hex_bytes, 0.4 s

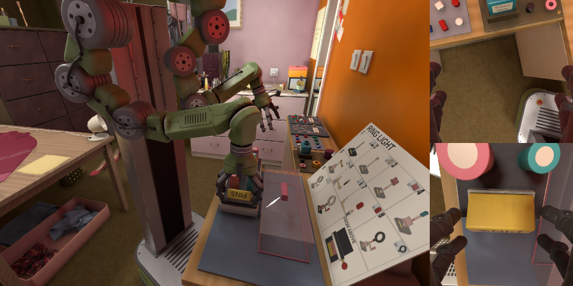R 64 412 469, 0 100 1, 98 0 -19, 86, tips 18 -51 147, 18 51 147, -18 51 146, -18 -50 146. L 262 345 895, 39 91 -17, -46 4 -88, 126, tips 18 74 147, 18 -74 147, -18 -74 147, -18 74 147. Base. Camera 495, -1 45 89, 100 3 0

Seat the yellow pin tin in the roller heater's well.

80A83E7317F180D80056080082D8008007DF8008007D6803800822803800800800800800800000800800800800800800800800800800800800800800800
